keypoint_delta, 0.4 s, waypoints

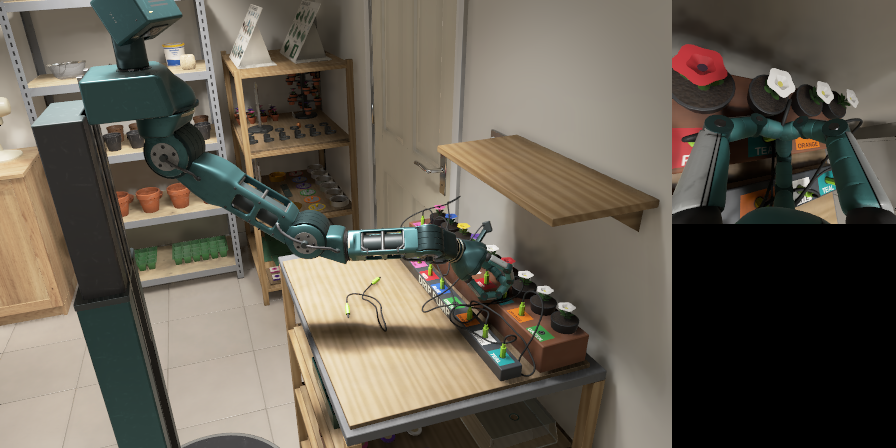R 365 693 1077, 79 58 -19, -15 -12 -98, 0, tips 0 -9 135, 1 0 136, -7 4 135. Base. Camera 808, -2 43 90, 100 5 0

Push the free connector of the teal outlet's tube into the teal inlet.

R500496500501499498501499498t500504499i493496495m505497497 B500500500
